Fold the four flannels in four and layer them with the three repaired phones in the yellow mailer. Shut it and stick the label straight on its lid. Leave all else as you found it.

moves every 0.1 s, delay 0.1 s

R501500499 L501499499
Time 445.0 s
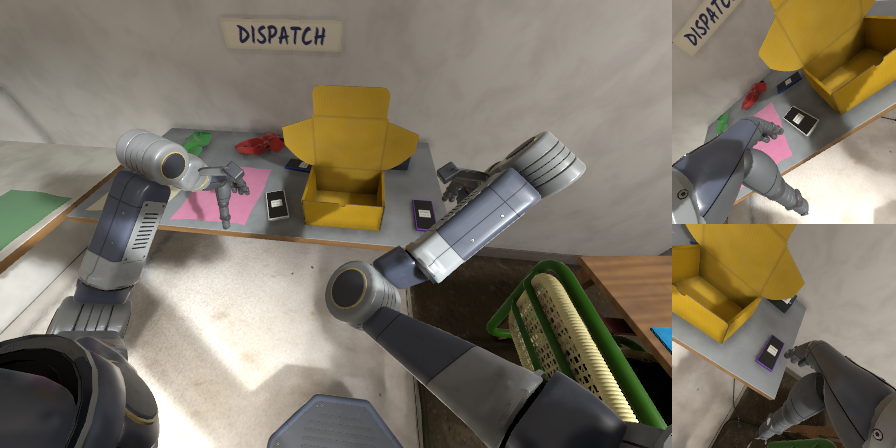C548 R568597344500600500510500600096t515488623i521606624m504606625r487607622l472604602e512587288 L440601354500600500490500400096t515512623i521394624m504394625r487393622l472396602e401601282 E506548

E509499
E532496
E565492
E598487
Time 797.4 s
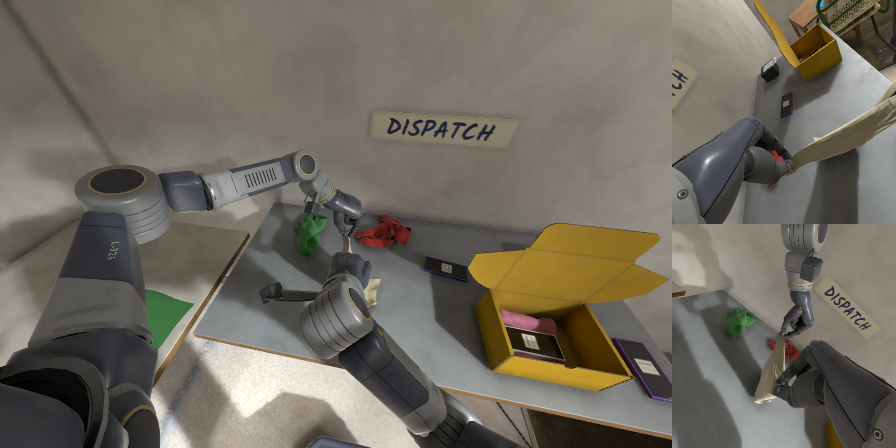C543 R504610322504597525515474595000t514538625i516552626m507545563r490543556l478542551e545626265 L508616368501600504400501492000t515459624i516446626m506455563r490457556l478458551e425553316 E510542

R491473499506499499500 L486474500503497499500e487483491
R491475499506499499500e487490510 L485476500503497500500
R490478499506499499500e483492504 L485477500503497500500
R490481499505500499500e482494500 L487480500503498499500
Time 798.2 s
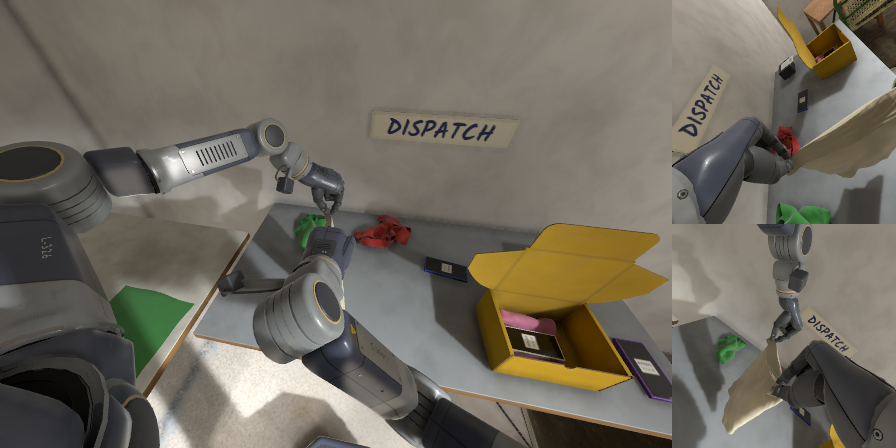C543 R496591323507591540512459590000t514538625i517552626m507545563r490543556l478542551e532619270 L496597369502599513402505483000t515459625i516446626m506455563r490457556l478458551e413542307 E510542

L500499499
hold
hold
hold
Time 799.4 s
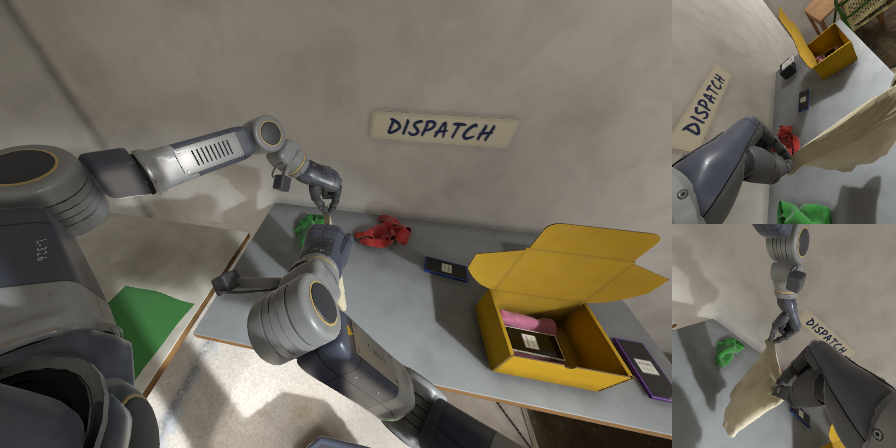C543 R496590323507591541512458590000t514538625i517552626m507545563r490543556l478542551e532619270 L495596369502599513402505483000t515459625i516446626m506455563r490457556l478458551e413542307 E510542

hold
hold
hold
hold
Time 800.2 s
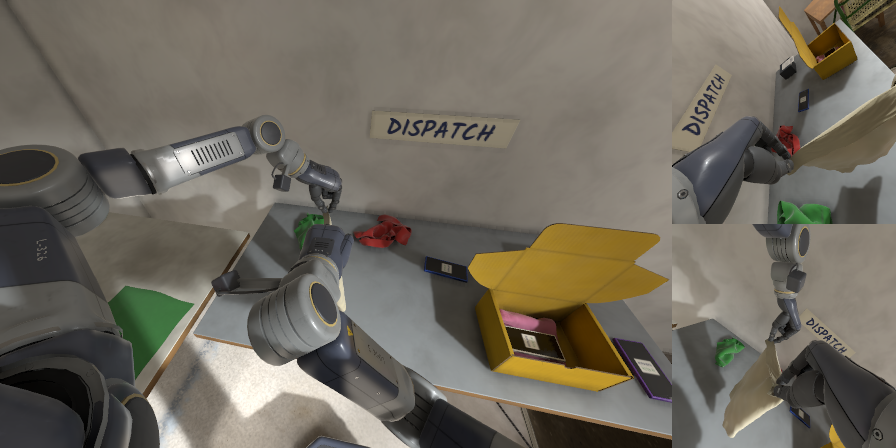C543 R496590323507591541512458590000t514538625i517552626m507545563r490543556l478542551e532619270 L495596369502599513402505483000t515459625i516446626m506455563r490457556l478458551e413542307 E510542

hold
hold
hold
hold
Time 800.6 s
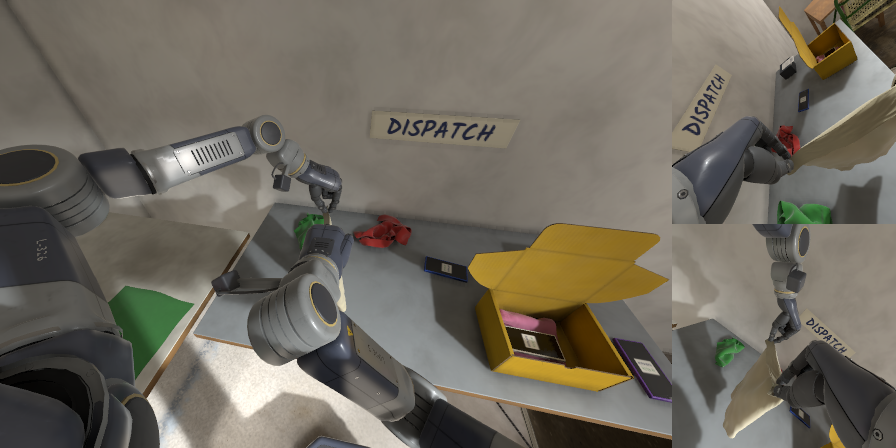C543 R496590323507591541512458590000t514538625i517552626m507545563r490543556l478542551e532619270 L495596369502599513402505483000t515459625i516446626m506455563r490457556l478458551e413542307 E510542

hold
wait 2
R501499498500500503500
R502499498500500506500e498504493
R503499498500499509500e497507488
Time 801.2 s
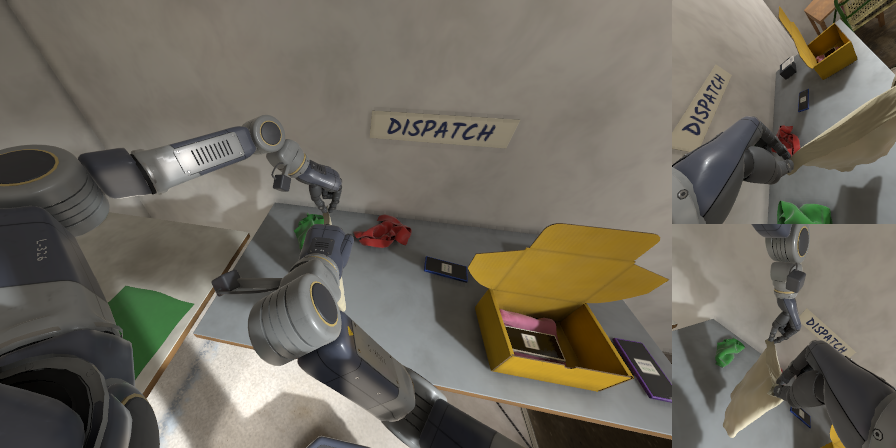C543 R496590322506591541513458590000t514538625i517552626m507545563r490543556l478542551e532619270 L495596369502599513402505483000t515459625i516446626m506455563r490457556l478458551e413542307 E510542

R503499498500499512500
R504499499499499515500
R505499499499499517500
R504500499499499517500
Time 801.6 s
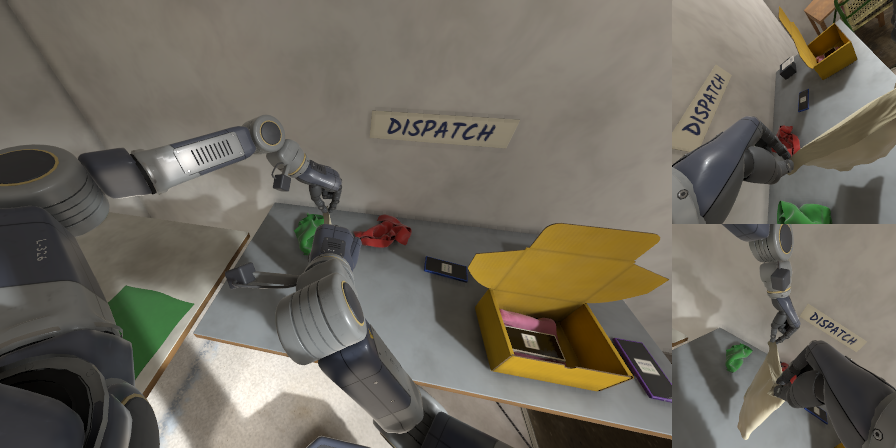C543 R496590323489591540519462591000t514538625i517552626m507545563r490543556l478542551e532622266 L496596369502599513402505483000t515459625i516446626m506455563r490457556l478458551e413542307 E510542

R503500498500499517500
R504500498500499517500
R504500498499499517500
R504501499500499517500
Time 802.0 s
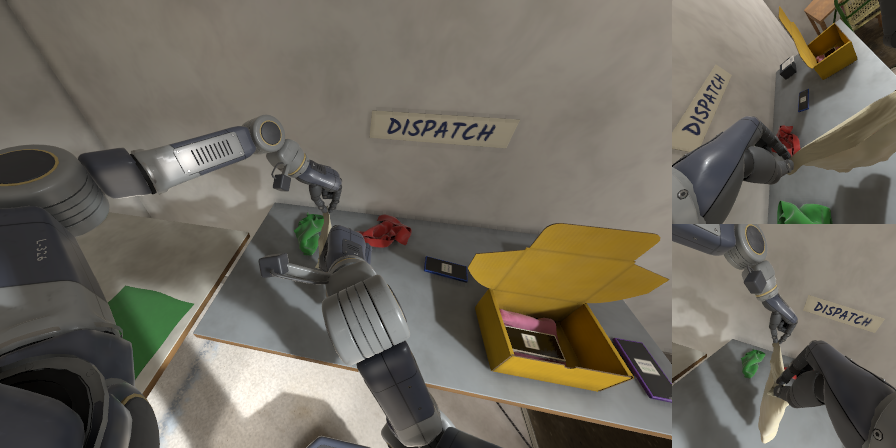C543 R496590322462584539527470591000t515538625i517552626m507545563r490543556l478542551e536627260 L495596369502599513402505483000t515459625i516446626m506455563r490457556l478458551e413542307 E510542

R503502499501500517500
R503501498503501517500
R503501497504501517500
R503502497504501516500
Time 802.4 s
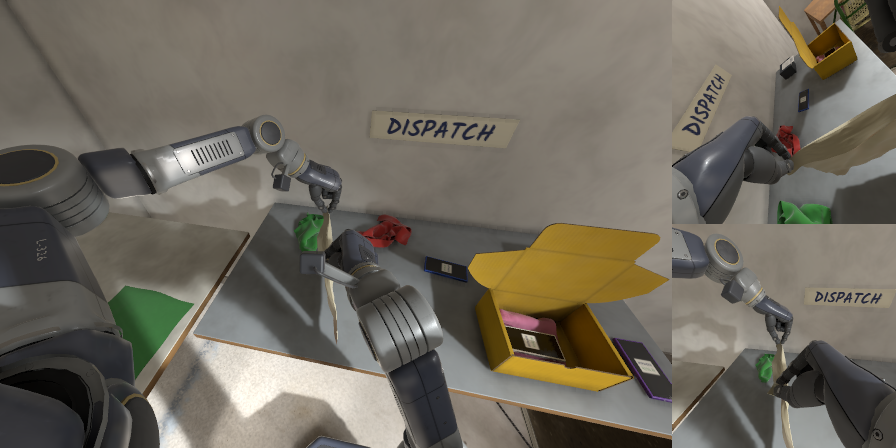C543 R496590323442571541534476591000t515538625i517552626m507545563r490543556l478542551e543632250 L495596369502599513402505483000t515459625i516446626m506455563r490457556l478458551e413542307 E510542

R503501498503502516500
R502501498503502517500
R502502498504501517500
R502502498504501515500t501516495
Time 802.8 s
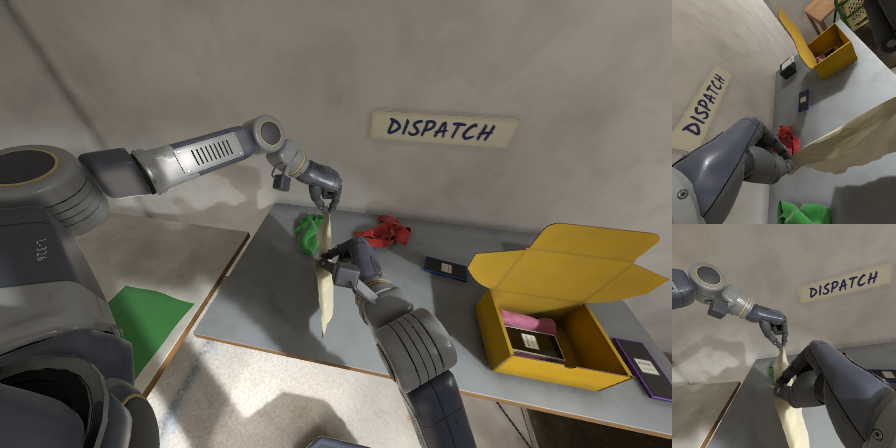C543 R497591322429555545541481589000t515538626i517552626m507545563r490543556l478542551e548635242 L495596369502599513402505483000t515459625i516446626m506455563r490457556l478458551e413542307 E510542

R503501498503501513500
R502501498502501511500
R501501498502501508500
hold
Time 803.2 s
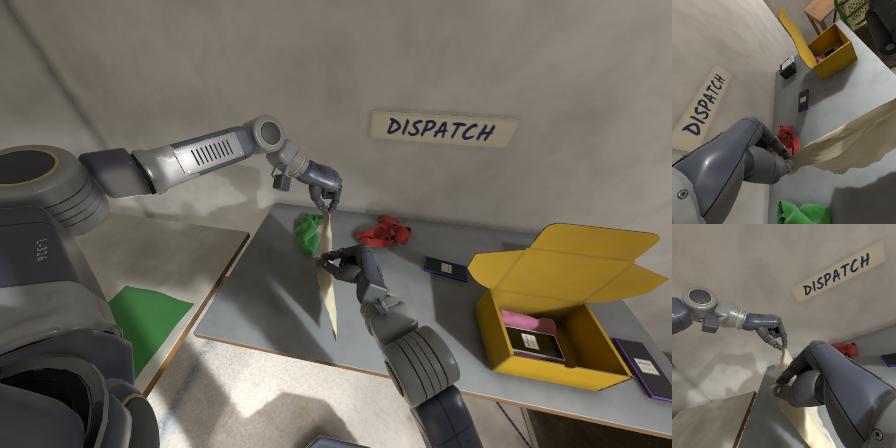C543 R497591322420537548546486588000t515538626i517552626m507545563r490543556l478542551e554636232 L495596369502599513402505483000t515459625i516446626m506455563r490457556l478458551e413542307 E510542

hold
hold
hold
hold
